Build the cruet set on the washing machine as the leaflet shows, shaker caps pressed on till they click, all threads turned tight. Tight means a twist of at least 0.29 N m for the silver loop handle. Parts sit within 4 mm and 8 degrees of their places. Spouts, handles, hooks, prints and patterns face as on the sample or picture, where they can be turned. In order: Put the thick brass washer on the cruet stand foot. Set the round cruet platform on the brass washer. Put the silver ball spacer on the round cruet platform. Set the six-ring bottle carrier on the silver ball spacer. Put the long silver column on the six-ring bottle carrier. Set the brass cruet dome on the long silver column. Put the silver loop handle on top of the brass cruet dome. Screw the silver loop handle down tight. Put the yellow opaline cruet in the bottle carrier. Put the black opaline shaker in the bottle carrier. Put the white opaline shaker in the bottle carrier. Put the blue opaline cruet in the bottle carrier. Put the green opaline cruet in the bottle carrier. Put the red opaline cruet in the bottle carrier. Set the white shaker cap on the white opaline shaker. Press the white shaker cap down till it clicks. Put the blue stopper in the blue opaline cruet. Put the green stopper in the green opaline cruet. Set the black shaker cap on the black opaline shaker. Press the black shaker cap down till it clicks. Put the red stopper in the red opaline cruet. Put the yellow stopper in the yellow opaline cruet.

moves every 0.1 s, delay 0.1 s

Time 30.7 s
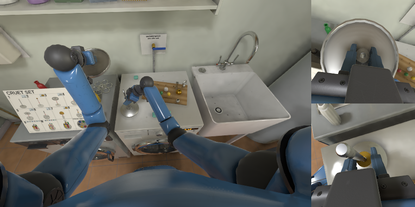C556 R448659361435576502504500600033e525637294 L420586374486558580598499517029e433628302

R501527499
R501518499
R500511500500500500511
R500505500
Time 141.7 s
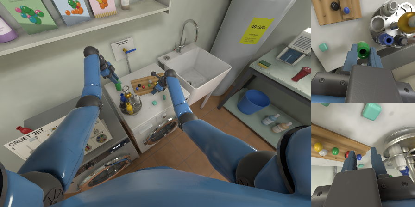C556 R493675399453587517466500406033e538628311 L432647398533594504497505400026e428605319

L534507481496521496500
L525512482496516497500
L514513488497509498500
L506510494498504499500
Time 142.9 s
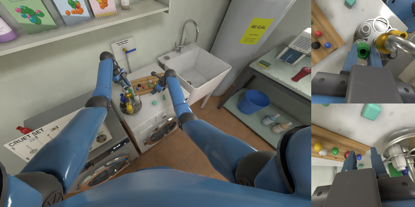C556 R493675399453587517466500406033e538628311 L449656389538591484461500408026e436606319

L500519500
L500522499
L500518499
L500512500500500500510
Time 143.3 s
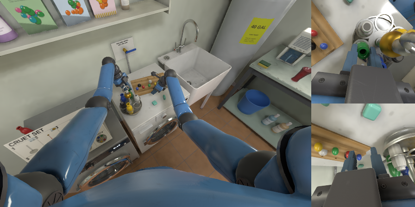C556 R493675399453587517466500406033e538628311 L449665389538591484460500408026e436607319

L500505500
hold
hold
L500500500
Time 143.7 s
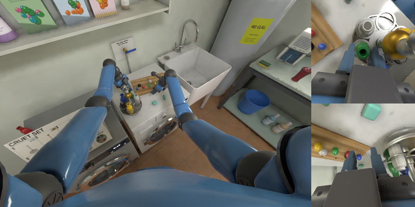C556 R493675399453587517466500406033e538628311 L449667389538591484460500408036e435606319

hold
hold
L498492500
L497483501
L495475502500499500500
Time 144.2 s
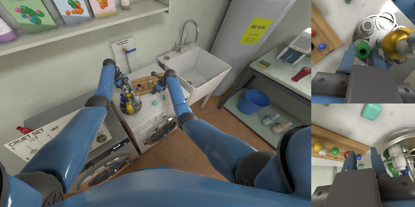C556 R493675399453587517466500406033e538628311 L449666389538591484460500408036e435606319

L491472503500498500513
L479480503500492502500
L467491504499484504500
L454501503498477505500
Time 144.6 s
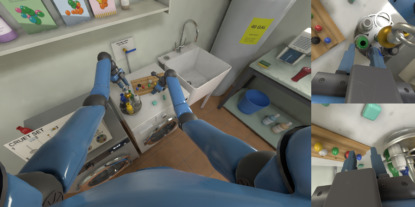C556 R493675399453587517466500406033e537628311 L443655391537592487466500406036e433605319

L444505502499472506500
L439507500499469506500
L439507497499468506500
L439506494499468506500
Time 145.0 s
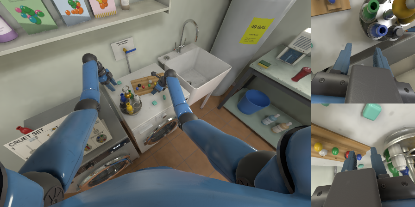C556 R493675399453587517466500406033e538628311 L421657391533595499506497400049e423608315

L440505492500469505500
L440504488500469505500
L440504485500468504500
L440504482501468504500
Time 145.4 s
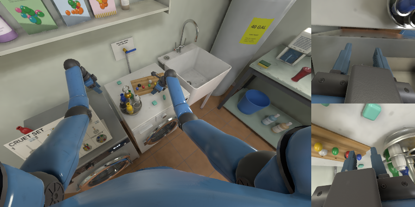C556 R493675399453587517466500406033e538628311 L394659388522597512553498415049e413613309

L440503480501468504500
L442502477501468503500
L442501474502468503500
L444501471503468503500
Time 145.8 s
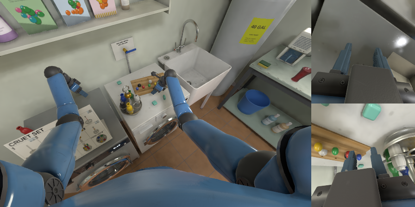C556 R493675399453587517466500406033e538628311 L367661379509597521587502450049e405617301

L445500468503469502500
L445500466503469502500
L445500466504468503500
L446501466505468503500
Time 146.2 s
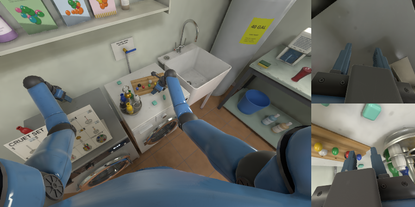C556 R493675399453587517466500406033e538628311 L342661365495596526600506497049e398621291

L446502467505469502500
L445502468505470502500
L444503467505471503500
L445504466506472503500
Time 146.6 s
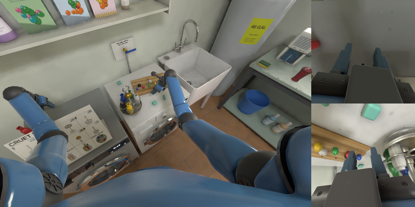C556 R493675399453587517466500406033e538628311 L318662350478594527589508544049e391622284

L447504465507473503500
L450503465507474503500
L454502465506476503500
L462501469505480503500
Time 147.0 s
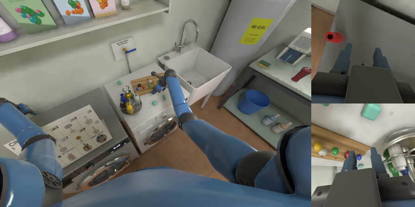C556 R493675399453587517466500406033e538628311 L295664334464590524563505578049e383618278

L471501474505484503500
L481501481503489502500
L488500488502493502500
hold
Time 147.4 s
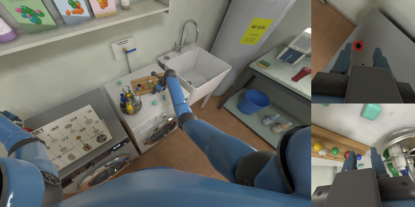C556 R493675399453587517466500406033e538628311 L281665323456587520541501591049e378615274

L499500499
hold
hold
L500505500
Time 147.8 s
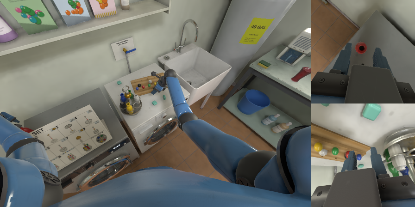C556 R493675399453587517466500406033e538628311 L279665321454587519539500592049e378615274

L499511500
L498517500
L498521501
L498521501
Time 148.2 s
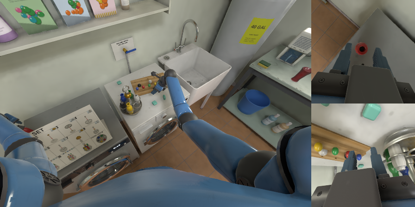C556 R493675399453587517466500406033e538628311 L279671321454587519539500592049e377614274

L498517501501500500500
L499512500
L499508500500500500460
L500504500500500500460
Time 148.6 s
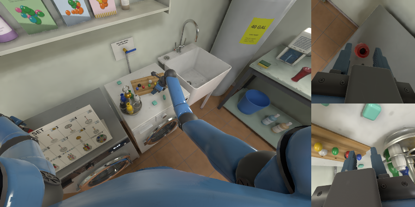C556 R493675399453587517466500406033e538628311 L278678322454587520539500592049e375610275

L501501500500500500460
hold
L500499500
L500499500500500500464
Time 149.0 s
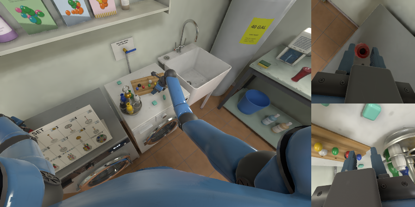C556 R493675399453587517466500406033e538628311 L278679322454587520539500592029e375610275

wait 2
L500498500
L501492501
L503486504500501500500
L509482512500503501500
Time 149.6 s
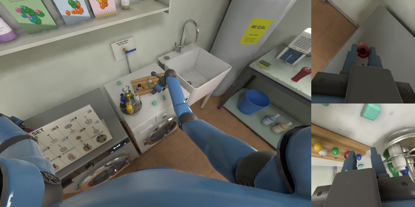C556 R493675399453587517466500406033e538628311 L278677322454587520539500592026e375610275

L517479521501504501500
L528479530501506501500
L536479536501508502500
L542479535501508502500
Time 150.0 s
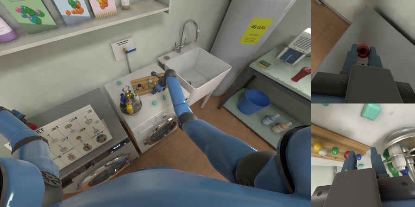C556 R493675399453587517466500406033e538628311 L286669331455586523545500589026e381617277

L545478532501508502500
L548478528501508502500
L551478523501509502500
L553479519502509501500
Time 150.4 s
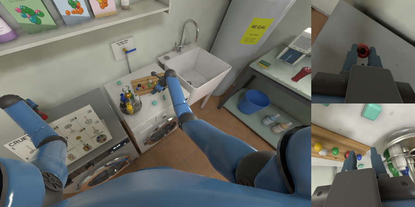C556 R493675399453587517466500406033e538628311 L305660345455584530555500583026e393626280

L554479515502508501500
L554479511501508501500
L555479507501508501500
L556480503502508501500
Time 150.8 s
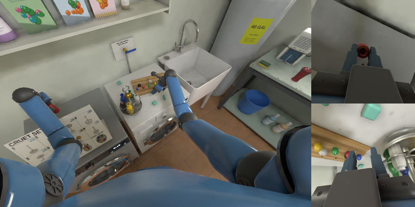C556 R493675399453587517466500406033e538628311 L329650352458583537566500576026e405634279

L556481499502508501500
L557482498502509501500
L558484499502509502500
L559486500502510502500
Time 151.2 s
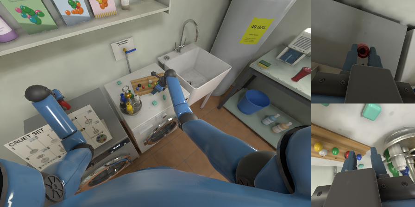C556 R493675399453587517466500406033e538628311 L354642353461581544575499567026e416641275

L559489501502512501500
L559491502503513501500
L560493503503513501500
L560494503503514501500
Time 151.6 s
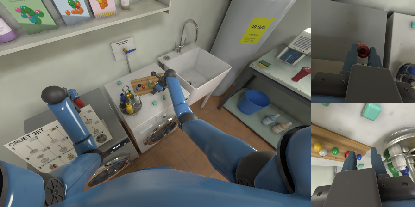C556 R493675399453587517466500406033e538628311 L380637353467578553585499553026e427646271

L560494501503515502500
L558494498503515502500
L553494496503514501500
L544495495503512500500
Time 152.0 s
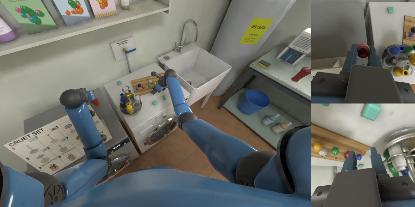C556 R493675399453587517466500406033e538628311 L406634353477575563594500534026e436649265

L535496494502510500500
L524497495502507500500
L515497497501504500500
L508499498
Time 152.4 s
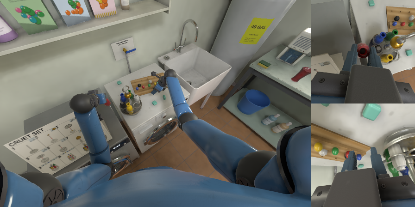C556 R493675399453587517466500406033e538628311 L422632351487572568598500519026e440650260

hold
L500500500501500500500
L499499500
hold
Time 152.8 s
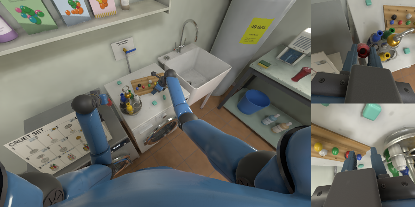C556 R493675399453587517466500406033e538628311 L424632351488572568598500518026e440651260

hold
hold
B501497502
B505491509
B511482519
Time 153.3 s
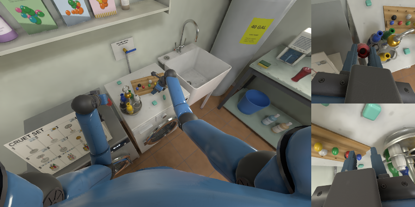C556 R493675399453587517466500406033e538628311 L424632351488572568598499518026e441651260

B516472529
B521463537
B526457544
B529452550
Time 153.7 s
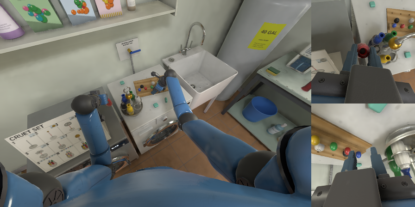C555 R493675399453587517466500406033e539628311 L424632351488572568598499518026e441651260

B531448554
B533445557
B535445559
B534445559
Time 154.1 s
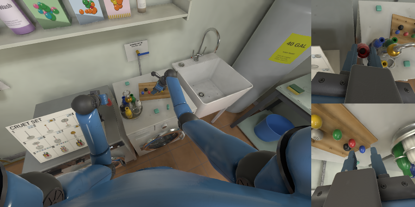C556 R493675399453587517466500406033e538628311 L424632351488572568598500518026e440651260

B532447556
B530451552
B527456547
B522462540
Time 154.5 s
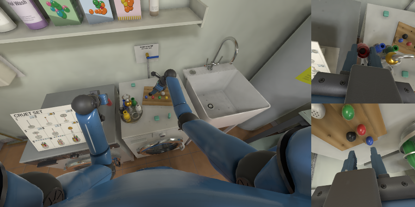C556 R492675399453587517466500406033e537628310 L424632351488572568598500518026e439651259

B517470531
B512479522
B507488513
hold
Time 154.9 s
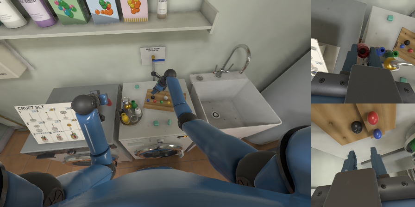C556 R492675398453587517466500406033e537628310 L424632351488572568598500518026e439651259

hold
hold
hold
hold
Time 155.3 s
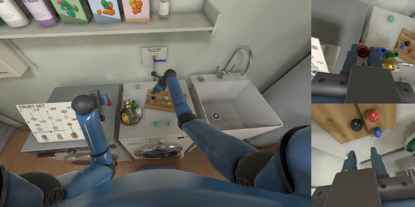C556 R493675399453587517466500406033e538628311 L424632351488572568598499518026e441651260

hold
R503502501502497498522 L506495504501501500500 B500500500
R504503500504494496500 L512490508502501499500
R506505499506489493500 L521482514504502497500
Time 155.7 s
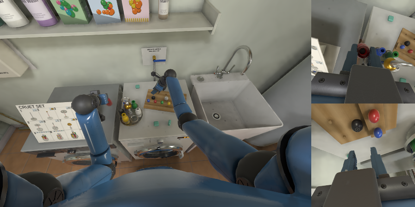C556 R493675399454587517467501406033e537628310 L424631351488572569598499517026e440650260

R510507500509484490500 L530475519505503496500
R514510501511480487500 L540471521505504495500
R517511501511477486500 L549472520505504495500
R517510501510476485500 L554482512502503494500
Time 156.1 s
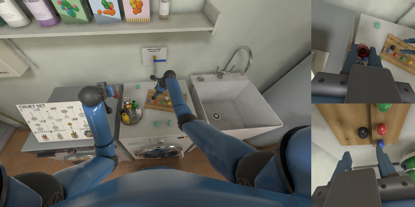C556 R498679399463591519491517402055e538629310 L438622359495568573599493513026e443648271

R517509501510476484500 L554495501499502494500
R517508500509475484500 L548514487495500495500
R517506500508475484500 L540529477491497497500
R516506499507475484500 L530539470489495499500
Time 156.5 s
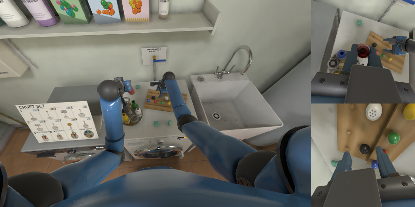C556 R505683400477595522533529410055e537629309 L460620360502569572598485512026e450646274

R516506500506475484500 L522543466489495501500
R517506501505475484500 L510540467490495503500
R517505501504475484500 L499535471491496504500
R515504500502476484500 L493528479492498504500
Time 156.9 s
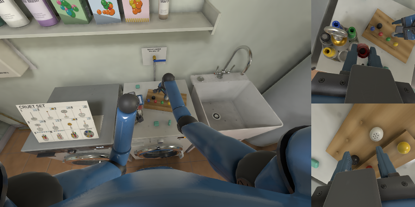C556 R512686400491596525570524433055e537630308 L470638347495580560597489522026e452650261

R514502500502478485500 L489520487494501504500
R512501501501481487500 L484515497495507504500
R510501500500485490500 L482513503495512503500
R507500500500490493500 L487512504496509502500
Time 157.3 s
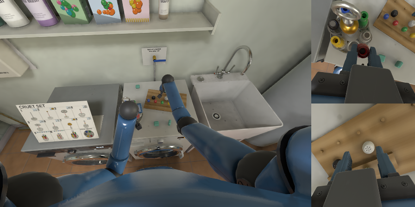C556 R519687400504596527592507461055e536631307 L466648341492585552598498519026e449652255

R504501500500494496500 L494511502498504501500
R502500500500497498500 L498506500
hold
hold
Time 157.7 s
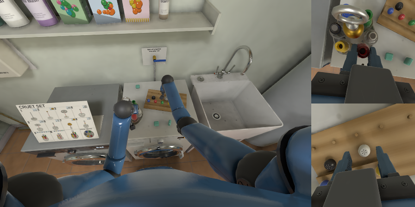C556 R521688400508596528596500472055e536631307 L462653342495587549599500511026e448652253

hold
hold
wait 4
L499503500501501501500
L499507500
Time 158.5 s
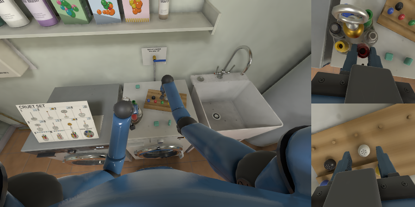C556 R521687401508596528596500471055e536631307 L462653342495587549599500511026e448652253

R499500499 L499511500501500500500
L499514500
L500519500
L500522499
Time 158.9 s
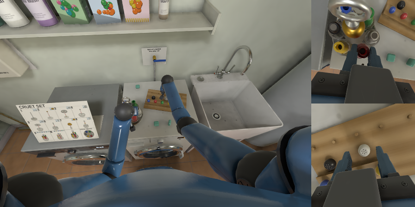C556 R521688400508596528596500472055e536631307 L461658342495586550599500510026e447652249

L500518499
L500512500500500500510
L500506500
hold
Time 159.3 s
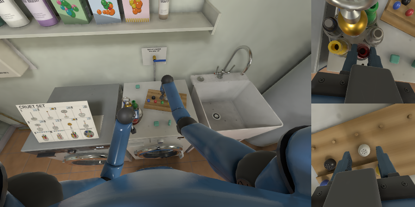C556 R521687400508596528596500471055e536631307 L461666342494586551599500510026e445653245

hold
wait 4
L500500499
hold
hold
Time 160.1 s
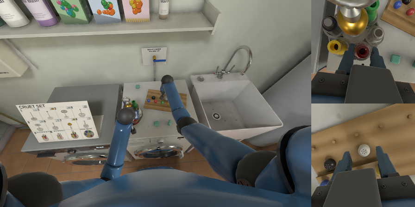C556 R521688400508596528596500471055e536631307 L461666342494586550599500510036e445653244

hold
R500506501 L500492498
R501514501 L500484495
R501520502 L501477493
R501521502501500500500 L502476491500501500500
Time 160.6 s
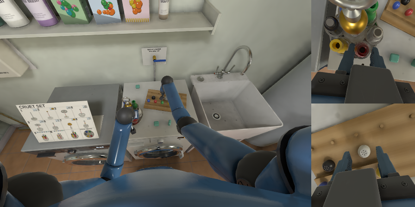C556 R521691401508596527596500472055e536631307 L461663341495586551599500510036e445653245

R500517501 L504488485502506500500
R500511500500500500460 L505503479504511500500
R499504500500500500460 L507512474505513500500
R500501499500500500460 L508515472505514500500
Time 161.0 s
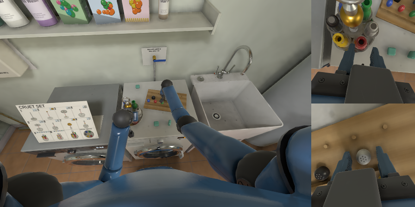C556 R521698401508596528596500471055e536630308 L463658335499585553600500501036e444653240

R500500499500500500460 L506512478504511499500
R500500500500500500462 L504507486503507499500
L502503493
L501501498500501500500
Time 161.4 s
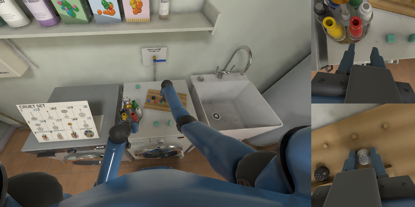C555 R521699402508596528596500471031e536630309 L466663326509581558599500485036e439651224

hold
hold
hold
R500499499
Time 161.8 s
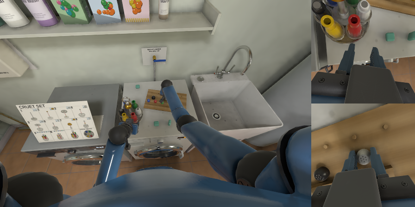C556 R521699401508596528596500471031e536630309 L466663325509581558599500484036e438651223

R500493499500499500500 L500500500
R499485498501498500500
R495476493503494501500
R490470486504488501500
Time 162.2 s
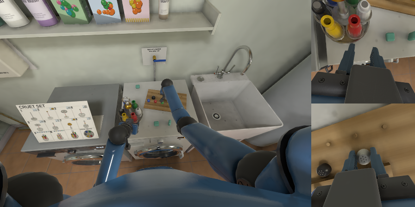C556 R520694400507595529597501474031e536631307 L466663325509581558599500484036e438651222

R485465476505482501500
R478463468506477501500
R468467465504474500500
R460472465502472499500
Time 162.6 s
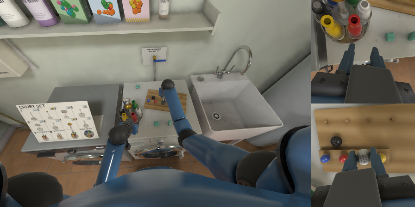C556 R512679389496593537600503503031e538640294 L466663325509581558599500484036e438651223

R454478468499471498500
R450482470498471498500
R448485470497471498500
R449487468497472497500
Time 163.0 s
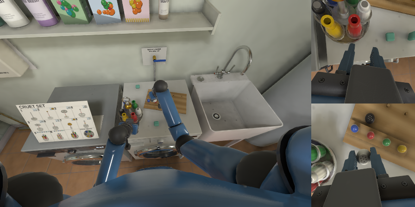C556 R492670375483593532589501545031e534643288 L466663325509581558599500484036e438651223

R453487468497473497500
R458487469497474498500
R466491472498478499500
R474495477499483499500
